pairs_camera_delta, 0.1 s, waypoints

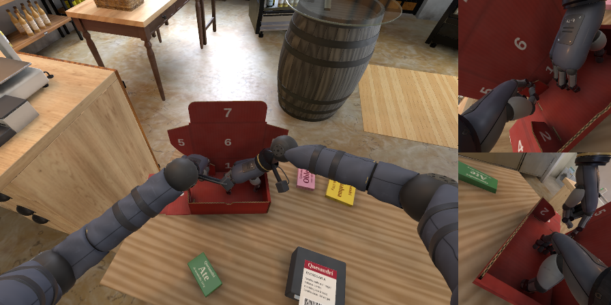R 43 124 746, -1 61 79, -100 3 -4, 72, tips 16 2 124, 21 89 125, 4 88 125, -13 90 122, -27 91 108. L -96 88 706, -13 60 79, -19 77 -61, 0, tips 33 -79 95, 29 -109 121, 6 -40 64, -9 -38 59, -22 -37 54. Base. Head 0 52. Camera 1480, 0 -62 -79

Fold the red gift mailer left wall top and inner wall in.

R: position x=+3 y=+10 z=+10 rotation rx=-0.5 ry=-0.4 rz=+0.2 grip=-15 thumb thumb_x=-1 thumb_y=+4 thumb_z=+1 index index_x=-1 index_y=-1 index_z=+0 middle middle_x=+0 middle_y=+1 middle_z=+0 ring ring_x=+0 ring_y=+0 ring_z=-1 little little_x=+0 little_y=+0 little_z=+0 | L: position x=+3 y=-2 z=+6 rotation rx=+0.4 ry=-0.8 rz=-1.3 thumb thumb_x=+0 thumb_y=+0 thumb_z=+1 index index_x=+0 index_y=-1 index_z=+0 middle middle_x=+0 middle_y=+1 middle_z=+1 ring ring_x=+0 ring_y=+0 ring_z=+0 little little_x=+0 little_y=-1 little_z=+0 | base forward=+0 left=+0 turn_left=+0.1 | head pan=+0.1 tilt=+0.0
